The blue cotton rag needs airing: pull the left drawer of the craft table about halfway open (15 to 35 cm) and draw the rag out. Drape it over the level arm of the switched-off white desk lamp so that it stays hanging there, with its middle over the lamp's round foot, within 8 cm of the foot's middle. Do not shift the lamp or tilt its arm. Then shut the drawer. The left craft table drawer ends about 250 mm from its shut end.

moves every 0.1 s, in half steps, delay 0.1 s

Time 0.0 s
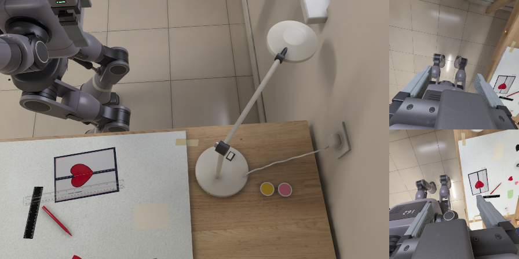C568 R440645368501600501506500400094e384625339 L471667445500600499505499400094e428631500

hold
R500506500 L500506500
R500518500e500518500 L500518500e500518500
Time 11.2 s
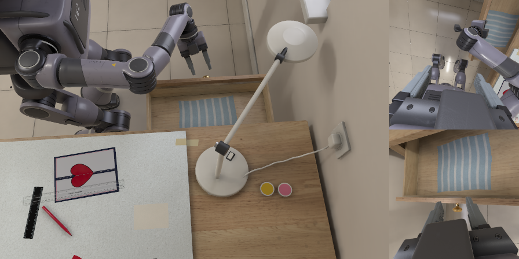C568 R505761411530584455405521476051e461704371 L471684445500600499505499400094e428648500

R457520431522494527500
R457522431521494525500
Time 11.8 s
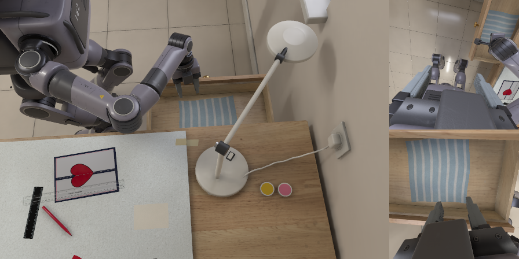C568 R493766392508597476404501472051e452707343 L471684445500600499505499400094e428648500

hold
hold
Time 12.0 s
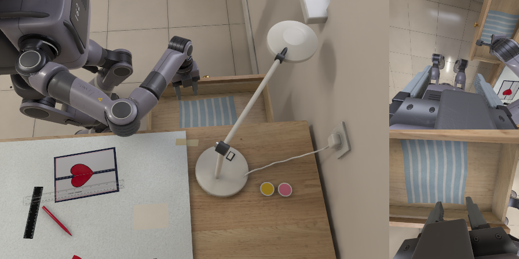C568 R493767391507597477404500472051e451707342 L471684445500600499505499400094e428648500

R501530502
R502560501
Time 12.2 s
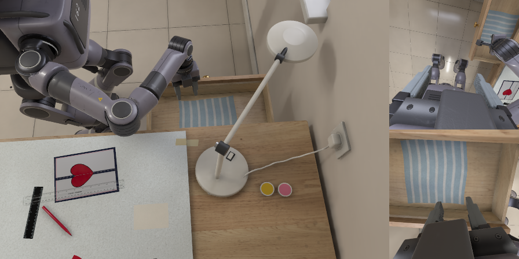C568 R493767391507597477404500472051e451707342 L471684445500600499505499400094e428648500

R503586503
R501594504
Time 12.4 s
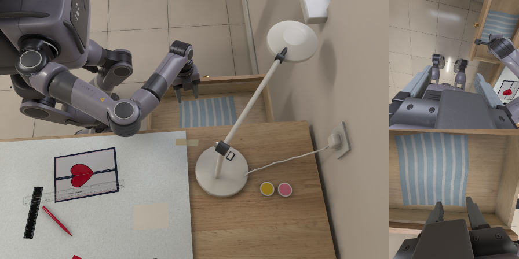C568 R493775391507597477404500472051e451710343 L471684445500600499505499400094e428648500

R499584502
R500566500
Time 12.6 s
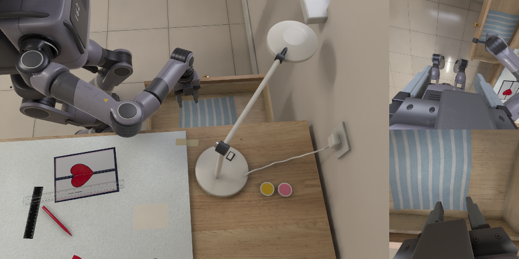C568 R493785391506597476404500472051e452715345 L471684445500600499505499400094e428648500

R500552500
R500540500
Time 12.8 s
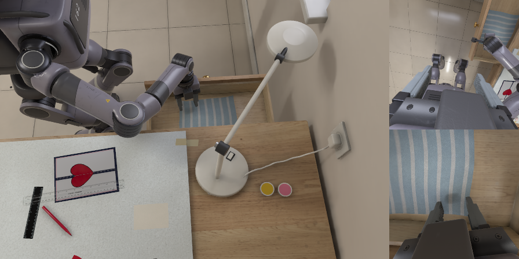C568 R493792391507597476404500472051e452718346 L471684445500600499505499400094e428648500

R498522501
hold
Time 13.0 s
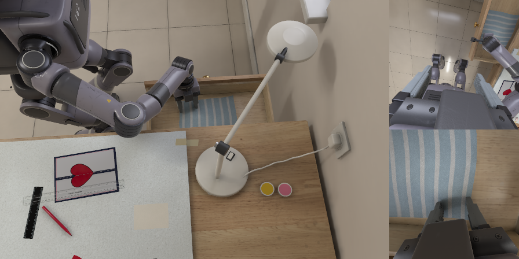C568 R493795391507597476404500472051e452720346 L471684445500600499505499400094e428648500

hold
R498506501500500500490
R498506501500500500490
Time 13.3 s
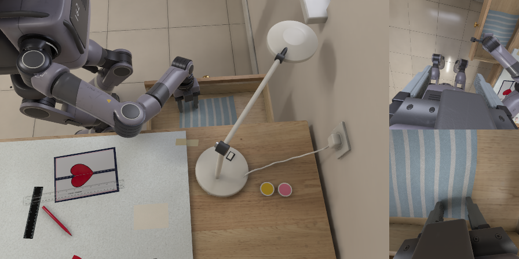C568 R493795391507597476404500472051e451720346 L471684445500600499505499400094e428648500

R498506501501500502490
R500506500501500502490
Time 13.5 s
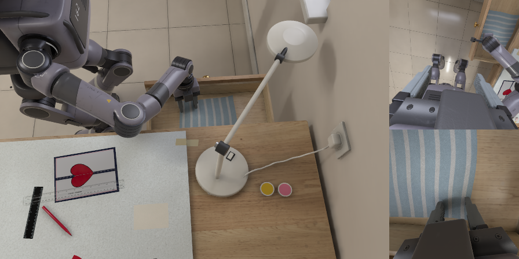C568 R493795391507597476404500472041e451721346 L471684445500600499505499400094e428648500

R499506498500500500490
R499506498500500500490
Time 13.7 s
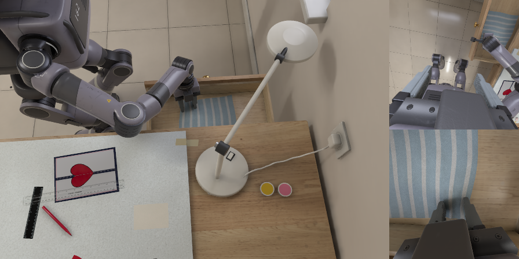C568 R493795391507597477404500472041e452721347 L471684445500600499505499400094e428648500

R499506498500500500490
R498506499500500500490
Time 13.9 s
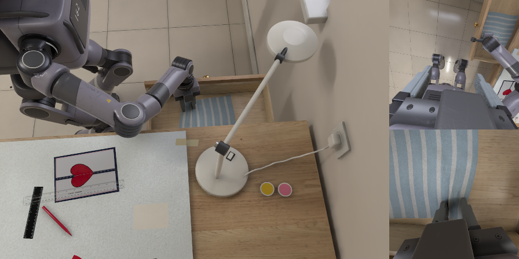C568 R493795391507597477404500472031e451721346 L471684445500600499505499400094e428648500

R498506499500500500490
R499506498500500500490
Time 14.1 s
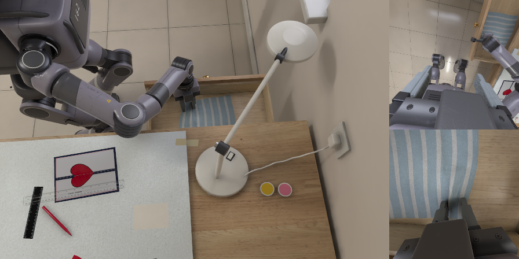C568 R493795391507597477404501472031e451721346 L471684445500600499505499400094e428648500

R499506498498500501490
R499506498498500501490
